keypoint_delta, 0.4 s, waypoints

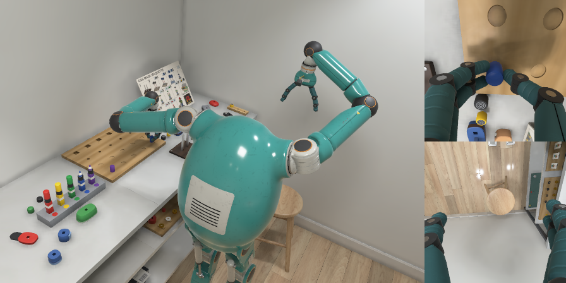R 444 663 1380, 0 100 0, -85 0 52, 126, tips 0 -75 146, 12 74 147, -12 74 147. L -229 1058 1618, 0 100 0, -86 0 50, 17, tips 0 19 146, 12 -15 147, -12 -16 147. Base. Camera 1896, 5 55 84, 100 -9 0

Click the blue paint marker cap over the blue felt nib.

R500500500499499499499499499 L460465429514499490485499507t500471486i500518492m500522491 B500500500
